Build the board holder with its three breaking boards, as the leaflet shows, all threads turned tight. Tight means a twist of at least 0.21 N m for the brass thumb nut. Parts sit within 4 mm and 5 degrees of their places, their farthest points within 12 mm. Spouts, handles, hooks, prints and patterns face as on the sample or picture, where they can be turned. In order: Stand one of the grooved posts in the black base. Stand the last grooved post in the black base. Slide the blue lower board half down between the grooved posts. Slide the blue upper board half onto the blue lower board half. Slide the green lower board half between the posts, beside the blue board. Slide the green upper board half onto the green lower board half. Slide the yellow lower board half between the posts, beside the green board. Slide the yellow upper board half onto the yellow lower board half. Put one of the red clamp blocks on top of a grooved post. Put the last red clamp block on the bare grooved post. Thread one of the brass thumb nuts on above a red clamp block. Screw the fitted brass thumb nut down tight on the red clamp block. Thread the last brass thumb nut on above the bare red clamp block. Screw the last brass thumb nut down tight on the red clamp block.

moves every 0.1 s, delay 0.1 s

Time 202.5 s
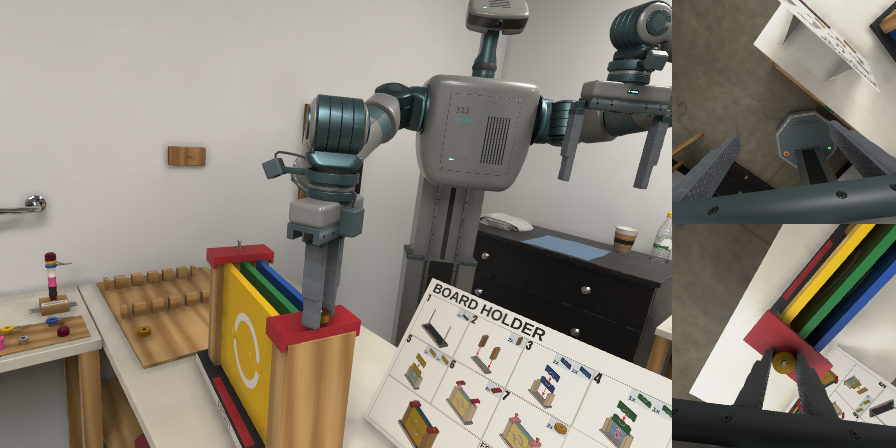C515 R494573383500600500546500589042e490531465 L620521438500600500400500508128e703467451

hold
R500499502500496500500
R500499502500478500500
R500499502500457500500
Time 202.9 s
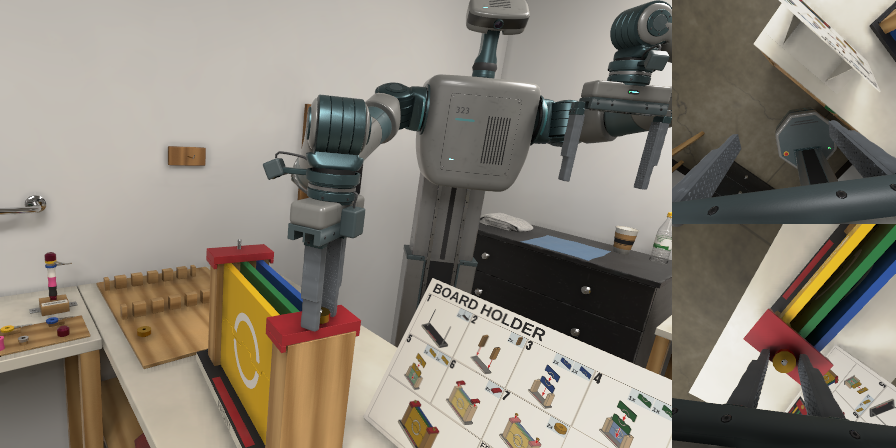C515 R495573383500600500545500589042e490531465 L620521438500600500400500508128e703467451

R501499502500441500500
R501499502500434500500e490487499
R500499502500432500500
R500498502500432500500
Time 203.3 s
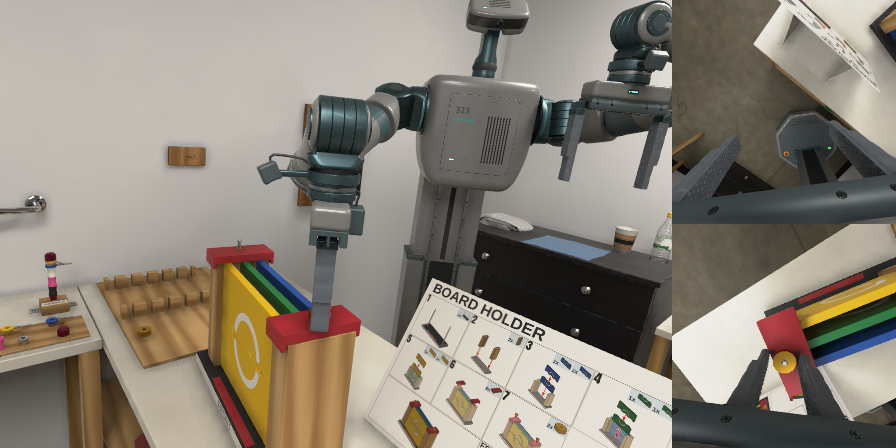C515 R495573383500600500490500600042e487529465 L620521438500600500400500508128e703467451

R500498502500432500500
R500498501500432500500
R501499501500431500500
R500499501500431500500
